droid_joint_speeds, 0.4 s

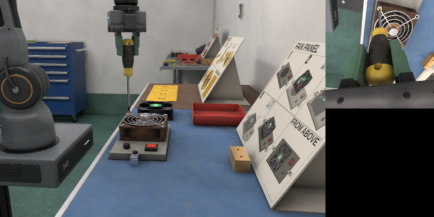R joints -12 -17 118 -1 79 -101, 336 55 235, 1 -2 -100, 92 40 0, 31. Torso joints 398. Base. Camera 503 -768 288, -8 97 -25, 100 9 1

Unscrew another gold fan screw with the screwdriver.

[0.01, 0.01, -0.03, 0.01, 0.03, 0.02, 0.77, 0.000, 0.000, 0.000, 0.000]
